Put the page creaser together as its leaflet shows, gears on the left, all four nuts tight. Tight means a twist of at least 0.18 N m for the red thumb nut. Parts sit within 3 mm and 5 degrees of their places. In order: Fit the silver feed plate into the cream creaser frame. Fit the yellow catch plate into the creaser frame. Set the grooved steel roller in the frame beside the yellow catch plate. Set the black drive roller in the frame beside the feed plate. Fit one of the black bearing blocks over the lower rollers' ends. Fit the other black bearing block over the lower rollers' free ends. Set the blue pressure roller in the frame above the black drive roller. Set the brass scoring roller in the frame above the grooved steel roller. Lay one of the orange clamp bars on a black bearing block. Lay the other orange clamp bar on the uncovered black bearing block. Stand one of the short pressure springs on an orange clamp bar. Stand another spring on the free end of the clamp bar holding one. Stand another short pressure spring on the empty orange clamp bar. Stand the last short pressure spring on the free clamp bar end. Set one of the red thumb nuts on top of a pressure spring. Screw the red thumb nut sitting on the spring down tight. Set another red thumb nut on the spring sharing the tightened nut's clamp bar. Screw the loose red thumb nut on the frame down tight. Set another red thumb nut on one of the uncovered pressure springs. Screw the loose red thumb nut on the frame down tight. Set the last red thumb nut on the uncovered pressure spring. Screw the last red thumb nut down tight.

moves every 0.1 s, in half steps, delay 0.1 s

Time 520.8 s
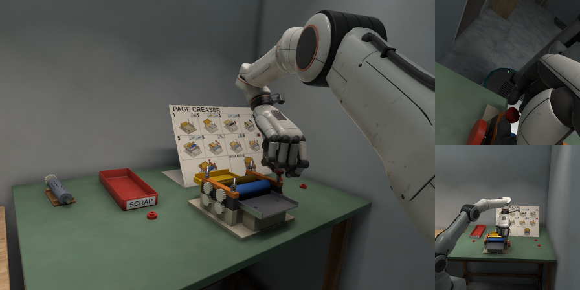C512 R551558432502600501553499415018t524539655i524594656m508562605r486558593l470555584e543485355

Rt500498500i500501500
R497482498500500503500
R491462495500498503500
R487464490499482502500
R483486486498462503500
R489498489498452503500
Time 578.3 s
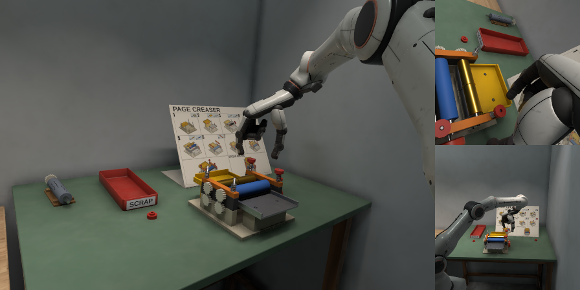C512 R537547453501600502401500510052t522516676i521617678m509562605r486558593l469555584e561478350

R500518497
R500504497
hold
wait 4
R497498498
hold
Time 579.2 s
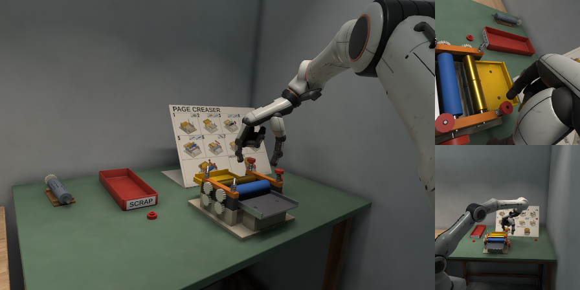C512 R537552452500600500400500508052t522516676i521617678m509562605r486558593l469555584e561480352

hold
hold
R525496510
R548496520
R551500517499500502500
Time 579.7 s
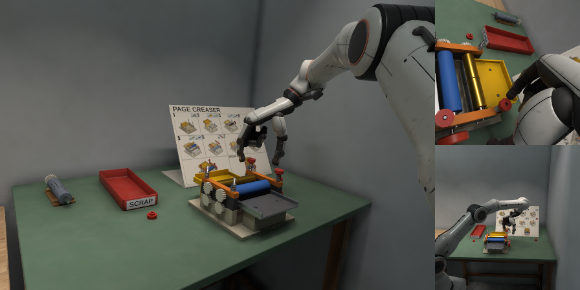C512 R540552454501600500400501508052t522516676i521617678m509562605r486558593l469555584e561482353

R541500506
R541500494i500494501
R539500479i501491501
R524498463i502491501
R500498454i503495500
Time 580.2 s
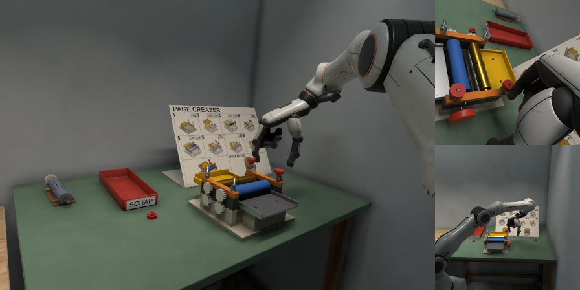C512 R551552453499600500400499509051t522516676i520616678m509562605r486558593l469555584e567485355

R480496464i501501500
R466498479i500503500
R462498493
R462498506i499506500
R474498520i498508500
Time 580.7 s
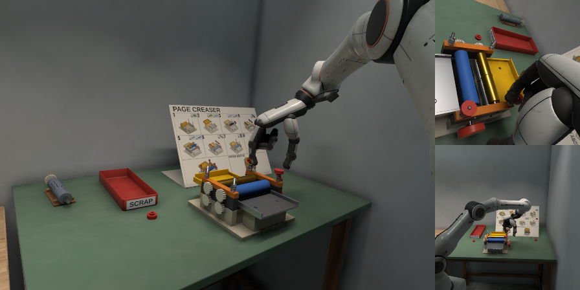C512 R545552447500600500400500508049t522516676i523611678m509562605r486558593l469555584e564476348

R484498531i497510499
R499498537i496508499
R514500534i497501499
R528498522i498498500
R535498510i499496500
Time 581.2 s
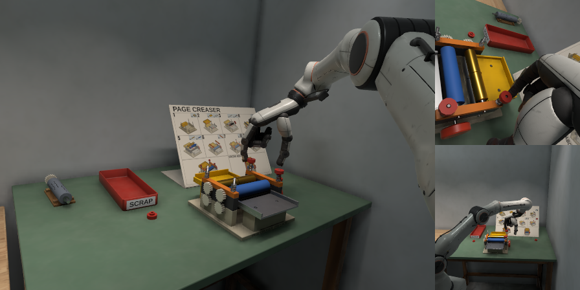C512 R543552454500600499400500508055t522516676i520623677m509562605r486558593l469555584e563485355

R538498494i500493501
R538498481i502491501
R523498464i503491501
R503498454i504494500
R481496462i501499500
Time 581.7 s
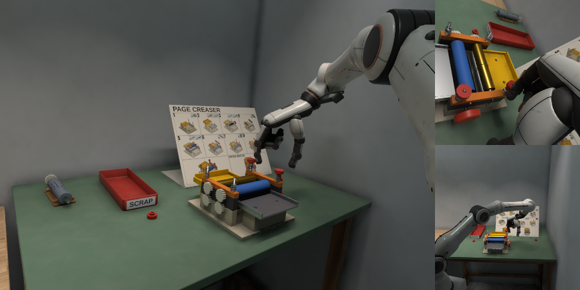C512 R551553451499600500400499509051t522516676i520616678m509562605r486558593l469555584e567483353

R466498479i501502500
R461500495i500503500
R462498506
R472498519i498508500
R484498531i497510500
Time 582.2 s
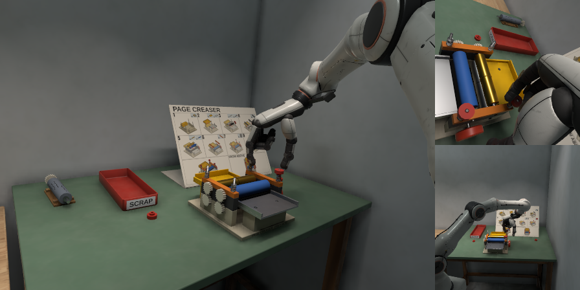C512 R543552448500600499400500508049t522516676i524611678m509562605r486558593l469555584e563476349

R499498537i496508500
R514500534i497501500
R528498522i498498500
R535498510i499496500
R538498494i500493500
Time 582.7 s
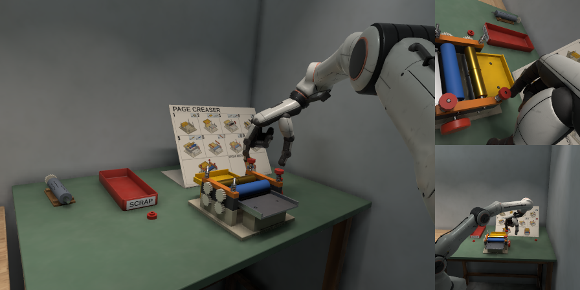C512 R545552456500600499400500508056t522516676i519625678m509562605r486558593l469555584e564487356

R536498480i501492500
R523496464i503491500
R503498454i504494500
R481498462i502498500
R466498479i501501500
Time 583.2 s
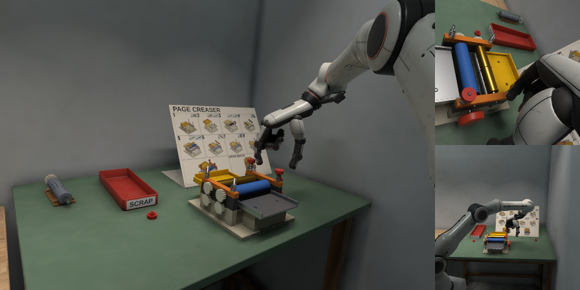C512 R550553449500600500400500509051t522516676i521615678m509562605r486558593l469555584e567479351

R461498495i500502500
R462498506i499506501
R472498519i498509501
R484498531i497511500
R498498539i496509500
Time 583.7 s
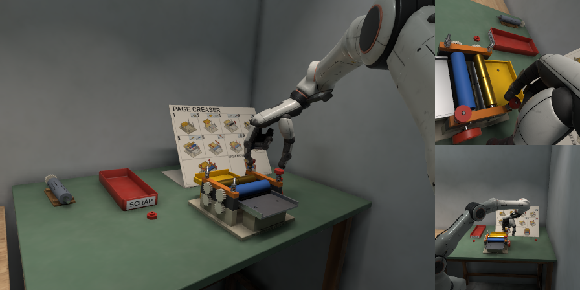C512 R542552448500600499400500507049t522516676i525612678m509562605r486558593l469555584e563478350

R514500534i497502499
R528500522i498498500
R535498507i499497500
R538496494i500494500
R536498480i502491500
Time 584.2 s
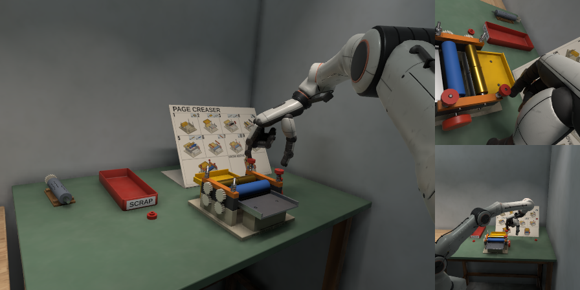C512 R547553456500600499400500508056t522516676i518625677m509562605r486558593l469555584e565487356

R523498464i504490501
R502498456i503494501
R480498464
R466498479i501501500
R462498493i500502500
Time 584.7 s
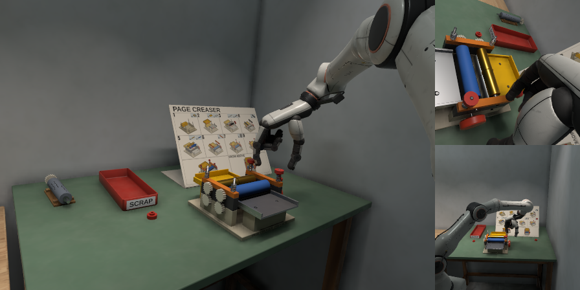C512 R549553448500600500400500508050t522516676i522613678m509562605r486558593l469555584e566477349

R462496506i500506500
R471498521i498508500
R484498531i497510499
R499498537i496510499
R514498534i496502499
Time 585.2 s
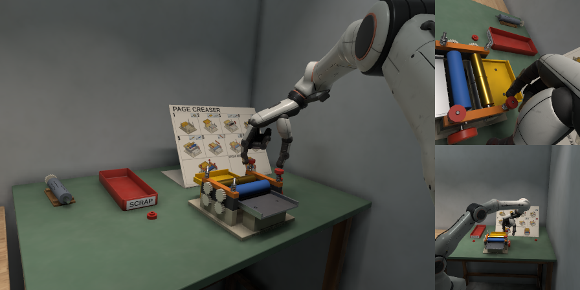C512 R541553451500600499400500507054t522516676i522621678m509562605r486558593l469555584e563480351

R528498522i498498500
R535498510i499496500
R538498494i501493501
R536498480i501492501
R523498464i503491501
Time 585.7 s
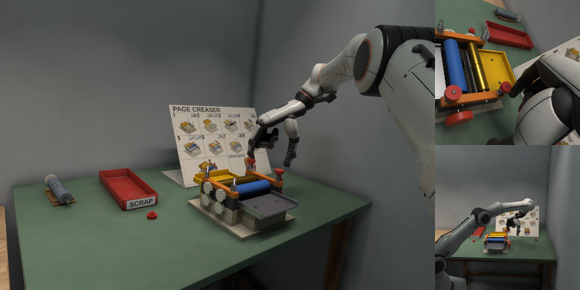C512 R549553455500600500400500509055t522516676i518623677m509562605r486558593l469555584e566487356

R502498456i503494500
R480498464i502498500
R466498476i501501500
R461498492i500503500
R459496506i499506500
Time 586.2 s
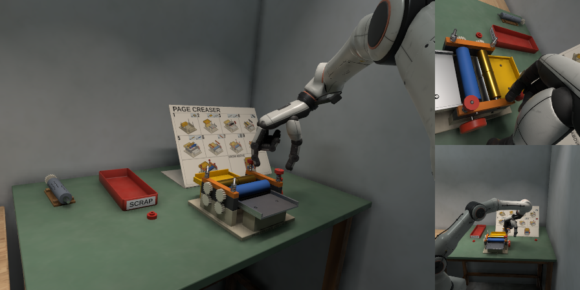C512 R547553447500600500400500508049t522516676i522611678m509562605r486558593l469555584e565476348

R463498522i498508500
R467496530i497510500
R472494523i496507500
R478494508i499501500
R488494499i501498500
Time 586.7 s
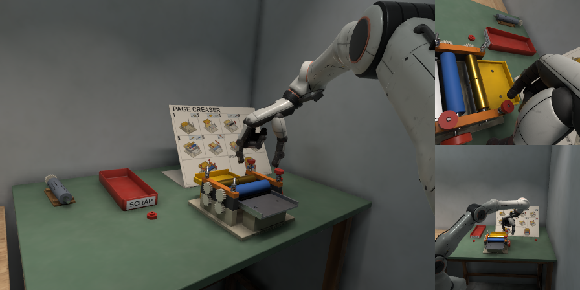C512 R538553452500600499400500508054t522516676i520621678m509562605r486558593l469555584e561481352

Ri501497500
Ri501497500
hold
R503498502i500499500
R517500521
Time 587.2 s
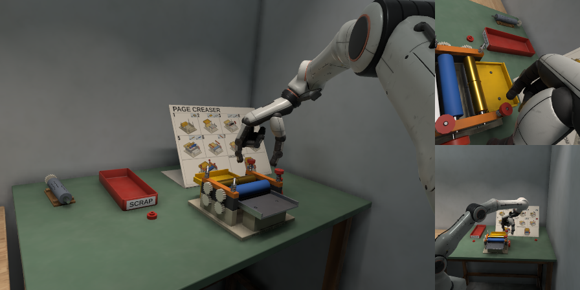C512 R537552452500600500400500508052t522516676i521617678m509562605r486558593l469555584e561480352

R535502537
R549504531
R554502512
R554498486
R544498466
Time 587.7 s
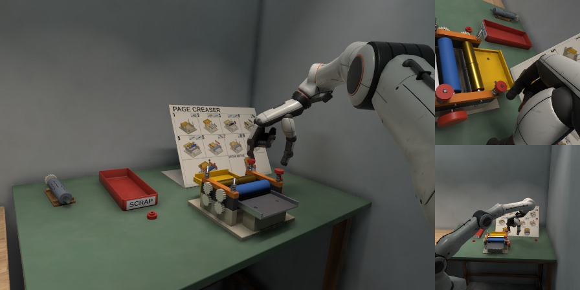C512 R548553458500600500400500508052t522516676i521617678m509562605r486558593l469555584e566492359

R520496452
R494496449
R472496461
R460498479
R458498495
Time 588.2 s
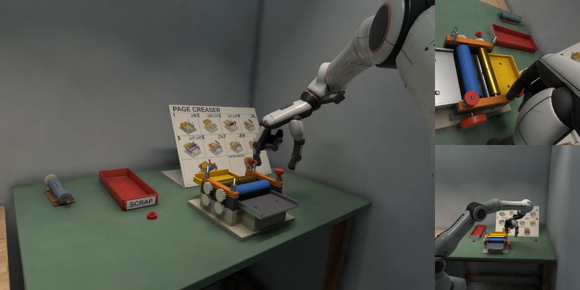C512 R549553447500600500400500508051t522516676i522614678m509562605r486558593l469555584e566477349

R461498508i500506500
R471498521i498509500
R483498532i497510500
R499498537i496508499
R515500532i497501499
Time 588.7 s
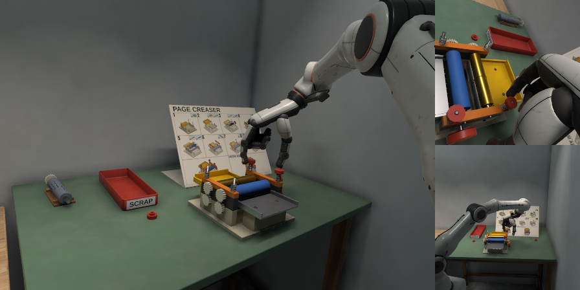C512 R541553452500600499400500507054t522516676i522621678m509562605r486558593l469555584e563480352

R528498522i498498500
R535498510i499496500
R538498494503500500500i501494501
R536498480i502492501
R520498465i503491501
